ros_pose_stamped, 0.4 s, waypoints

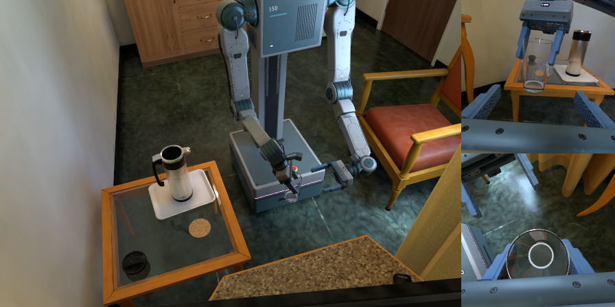R 569 -147 636, 22 44 -87, 90 -44 0, 68. L 565 -30 608, -5 -99 -10, -100 5 0, 110. Camera 1348 -585 1692, -69 16 -70, 28 96 -6
right_pose: {position: {x: 0.5690, y: -0.1472, z: 0.6361}, orientation: {x: -0.819, y: -0.513, z: -0.218, w: 0.135}}
right_gripper: {position: 0.0683}
left_pose: {position: {x: 0.5648, y: -0.0297, z: 0.6081}, orientation: {x: 0.512, y: -0.539, z: 0.463, w: 0.483}}
left_gripper: {position: 0.1100}

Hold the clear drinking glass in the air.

right_pose: {position: {x: 0.5634, y: -0.0977, z: 0.6468}, orientation: {x: -0.763, y: -0.593, z: -0.202, w: 0.160}}
right_gripper: {position: 0.0585}
left_pose: {position: {x: 0.5632, y: -0.0582, z: 0.6029}, orientation: {x: 0.512, y: -0.539, z: 0.462, w: 0.483}}
